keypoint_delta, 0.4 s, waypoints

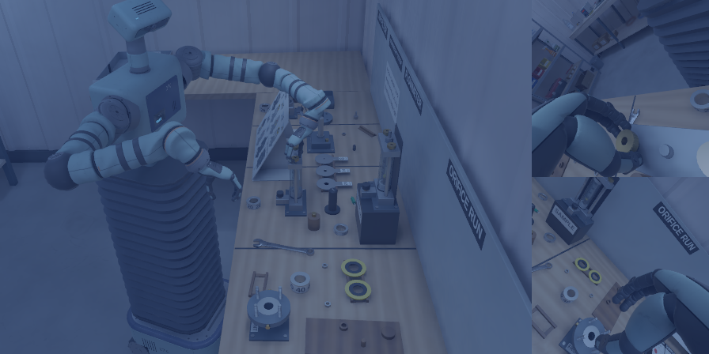R -141 766 1043, 0 100 0, 100 0 -5, 40, tips 12 13 104, 20 65 105, 5 66 105. L 62 919 1460, 0 100 1, 70 0 71, 26, tips 13 -19 105, 21 -57 105, 5 -57 105. Base. Camera 1148, -2 56 83, 100 4 0

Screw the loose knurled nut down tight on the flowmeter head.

R500500501495499500504499499t500499500i501500500m500500500 L500500503465500514535500479t500501500i500498500m500497500 B500500500
